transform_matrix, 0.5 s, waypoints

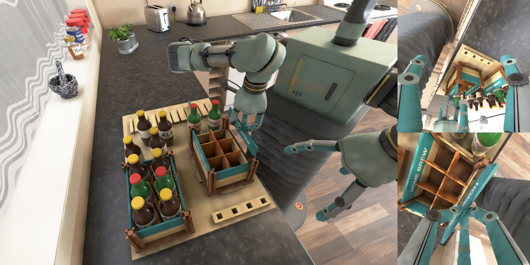R 356 -78 184, -2 -6 -100, -92 38 0, 0, tips 0 -11 146, 4 5 145, -6 5 144. L 409 165 242, 3 -34 -94, 83 53 -17, 142, tips 0 82 147, 71 -41 147, -71 -40 147. Base. Camera 743 155 607, -45 -53 -72, -75 66 -2
right matrix: -0.384 -0.923 -0.022 0.356 -0.922 0.384 -0.056 -0.078 0.060 -0.001 -0.998 0.184; gripper: 0.000; thumb: 0.000 -0.011 0.146; index: 0.004 0.005 0.145; middle: -0.006 0.005 0.144
left matrix: -0.558 0.829 0.028 0.409 0.776 0.534 -0.336 0.165 -0.294 -0.166 -0.941 0.242; gripper: 0.142; thumb: 0.000 0.082 0.147; index: 0.071 -0.041 0.147; middle: -0.071 -0.040 0.147
base: 0.000 0.000 0.000

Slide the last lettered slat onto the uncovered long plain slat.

right matrix: -0.384 -0.923 -0.021 0.357 -0.921 0.385 -0.056 -0.080 0.060 -0.002 -0.998 0.183; gripper: 0.032; thumb: 0.000 0.016 0.127; index: -0.025 -0.015 0.116; middle: 0.023 -0.013 0.117
left matrix: -0.559 0.829 0.027 0.410 0.776 0.534 -0.335 0.165 -0.293 -0.166 -0.942 0.242; middle: -0.071 -0.041 0.147
